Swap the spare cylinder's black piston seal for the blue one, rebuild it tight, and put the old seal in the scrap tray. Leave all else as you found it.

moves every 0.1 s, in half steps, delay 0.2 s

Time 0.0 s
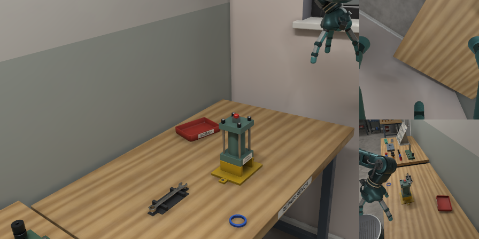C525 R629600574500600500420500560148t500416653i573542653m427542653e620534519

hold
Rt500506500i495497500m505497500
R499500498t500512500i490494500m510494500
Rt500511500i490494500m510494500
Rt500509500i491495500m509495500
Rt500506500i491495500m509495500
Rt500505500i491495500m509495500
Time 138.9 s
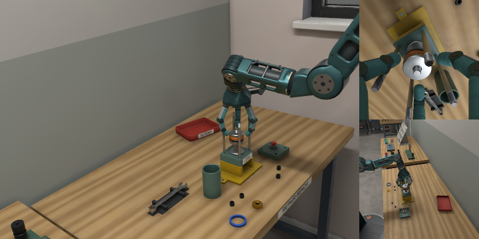C525 R540650536500600500482500402061t500461653i534520653m466519653e591589481

hold
R500502500
hold
hold
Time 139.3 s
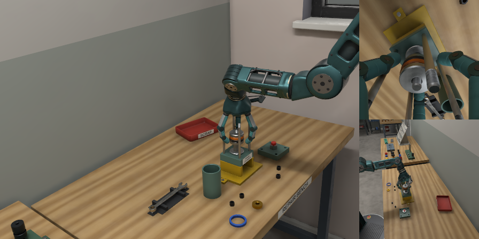C525 R540654536500600500482500402061t500461653i534520653m466519653e591589482

Rt500505500i495497500m505497500
hold
Rt500506500i495497500
Rt500505500i495497500m505497500
Rt500505500i495497500m505497500
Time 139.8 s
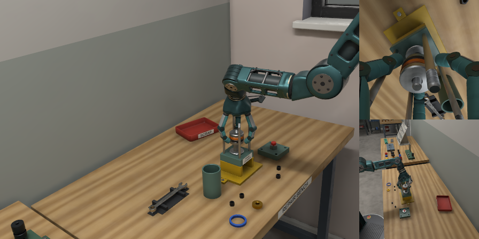C525 R540654536500600500482500402052t500466653i530517653m470517653e591589482

Rt500500499i495497500m501500500
Rt500500499i495497499
Rt500503499i498499499m503498499
Rt500510498i492495497m512493496
Rt500516495i485491493m520488492
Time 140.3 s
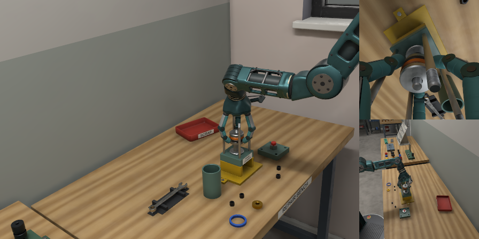C525 R540654536500600500482500402046t500467652i525514653m471517653e591589481

Rt500519493i479488490m524486489
hold
R502488499m522487490
R502470499m522487490
R500454500m522486489
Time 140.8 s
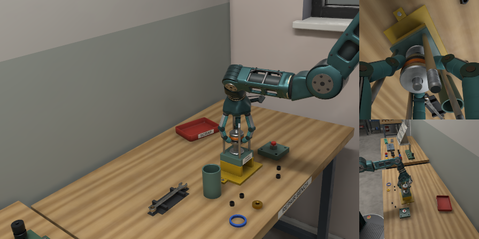C525 R540654536500600500482500402043t500469652i524514652m473516653e591589482

R500442500
R501438497
R501442497
R500444500
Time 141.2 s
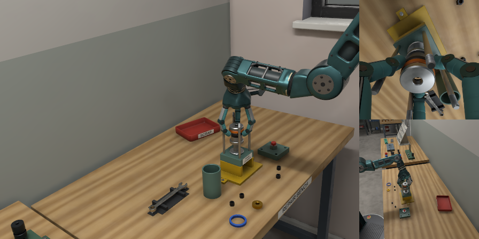C525 R540644536500600500482500402043t500469652i524514652m473516653e591589481

R499446503
R505440491
R517430472500504500500
R531452449500506500500
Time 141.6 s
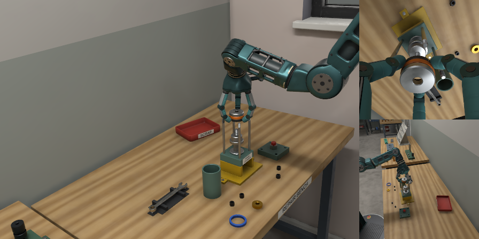C525 R540632536500600500482500402043t500469652i524514652m473516653e590589482

R543500429499508498500
R547546423499508498500
R541574434499506498500
R531590449500506500500
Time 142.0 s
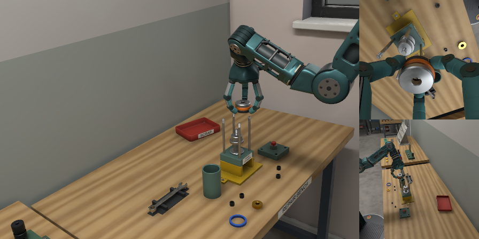C525 R546625526500600500478500402043t500469652i524514652m473516653e595592477

R526598457498508501500
R521604466498508501500m522486490
R516606474500506500500
R512606480500506500500
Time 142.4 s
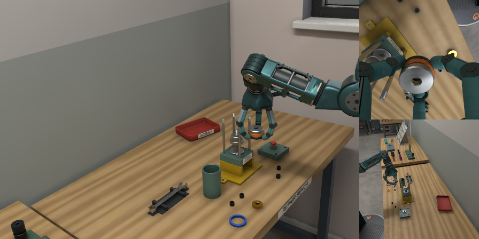C525 R553647512500600500472500404043t500469652i524514652m473516653e608597466

R509608486500508500500
R505600491500508500500m522486490
R502584495m522486490
R499560498501502502500m522486490
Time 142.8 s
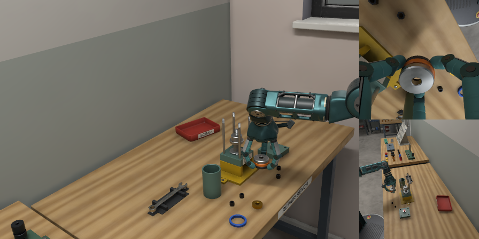C525 R556671508500600500467500406043t500469652i524514652m473516653e608597466

R502536499m522486490
R500518500500502500500m522486490
R500512500m522486490
R500510500m521486490
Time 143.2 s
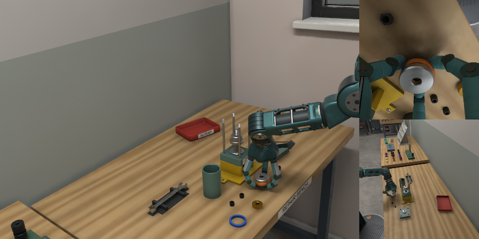C525 R556683508500600500465500406043t500469652i524514652m473516653e604596468

Rm521486490
Rm521486490
Rm521486490
Rm521486490
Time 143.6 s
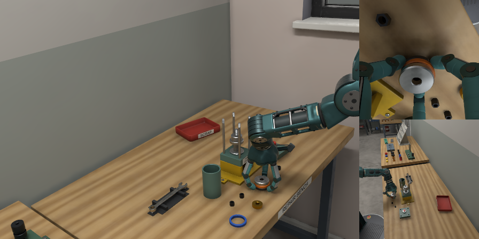C525 R556684508500600500465500406043t500469652i524514652m473516652e603596468

Rt500509497i489494496m511493496
R501502502t500501500i499500500m501500500
Rt500499500i501500500m499500500
R500502500t500499500i501501500m499501500
R500500500t500498500i502501500m498501500
Rt500498500i502501500m498501500
R500490500t500493500i509505500m493504500
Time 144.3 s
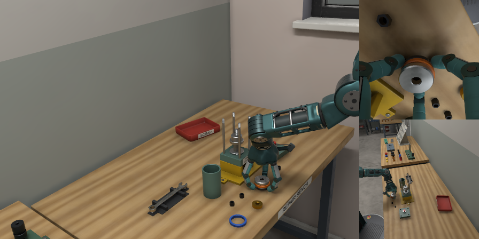C525 R556684508500600500465500406047t500467653i525515652m471517652e603596468

R499472498t500495500i510506500m493504500
R499462498i507504500m496502500
R502464499i502501500
R500474500
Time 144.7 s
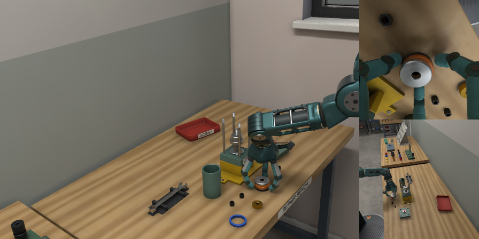C525 R556681508500600500465500406060t500461653i532519653m466520653e604596467

hold
R500498500
hold
hold
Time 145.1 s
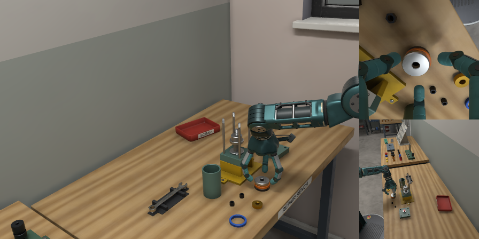C525 R556676508500600500465500406063t500461653i534520653m465520653e607597466

Rt500498501i502501501m499501501
Rt500487503i511506503m490506503
Rt500472503i525514503m476514503
Rt500464500i533519500m467519500
Rt500469497i528516497m472516497
